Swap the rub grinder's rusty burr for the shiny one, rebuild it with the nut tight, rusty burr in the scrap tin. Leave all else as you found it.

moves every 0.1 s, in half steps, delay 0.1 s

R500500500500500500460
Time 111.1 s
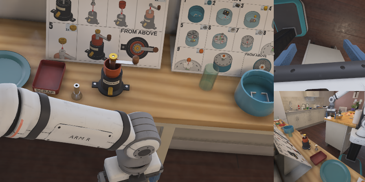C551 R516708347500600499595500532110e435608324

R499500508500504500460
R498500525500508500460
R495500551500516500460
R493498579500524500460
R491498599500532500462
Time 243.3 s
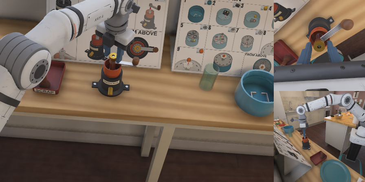C551 R503724466500600500589500454035e455650388

R500500500500380500500
R500498500500380500500
R500500500502380499500
R500498500502382499500
R500498497502382499500
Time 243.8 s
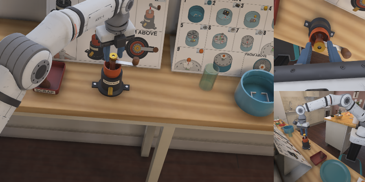C551 R503725467500600500585500553035e455651389

R500500500500380500500
R500500500500380500500
R500500500500380500500
R500500500502382499500
R500500500502380499500
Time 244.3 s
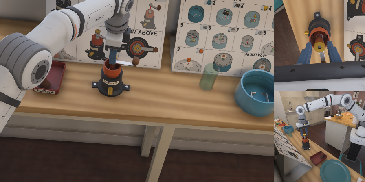C551 R503725467500600500499500600035e455651389

R500498500502388499500
R500498500500426500500
R500500500500470500500
R500500500500494500500
R500500500500500500465
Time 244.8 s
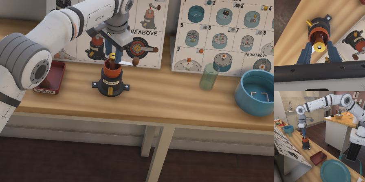C551 R503725467500600500432500573035e455651389

hold
hold
hold
hold
hold
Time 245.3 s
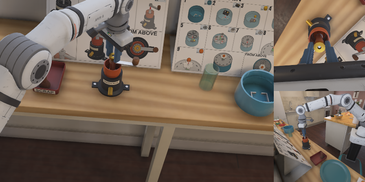C551 R503725467500600500432500573025e455651389

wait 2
R500500500500546500500
R500500500500592500500
R500500500500618500500
R500500500500618500500
R500500500500618500500
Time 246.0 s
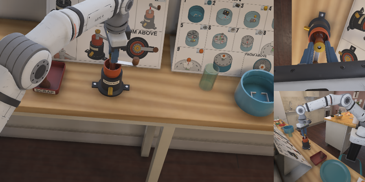C551 R503725467500600500485500599025e455650389

R500500497500620500500
R500500497498620501500
R500500497498620501500
R500500497500620500500
R500500497498620501500
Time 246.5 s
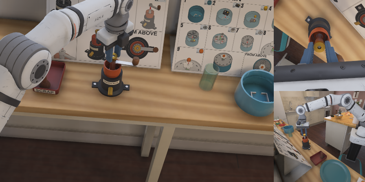C551 R503725467500600500577500564025e455650389

R500500497498620501500
R500500497498620501500
R499500498498620501500
R499500498498618501500
R499500498501618502500
